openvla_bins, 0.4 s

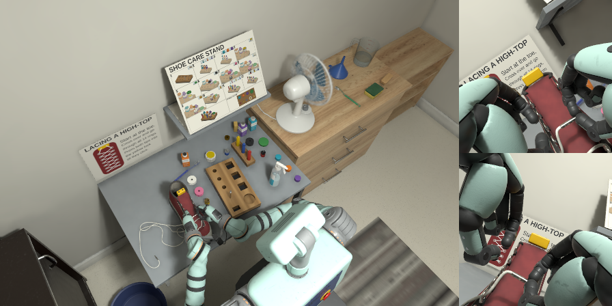R -136 255 1478, -77 14 62, -37 -89 -25, 0, tips 15 32 91, 16 44 92, 6 37 55. L -161 273 1446, -6 2 100, 50 87 1, 7, tips 15 -25 91, 15 -53 92, 6 -37 62. Base. Camera 1505, 3 -55 -83

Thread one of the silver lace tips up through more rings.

126 126 123 125 99 131 0 128 128 128 128 128 128 128 128 128 135 120 127 130 109 128 21 128 128 128 128 128 128 128 128 128 128 128 128
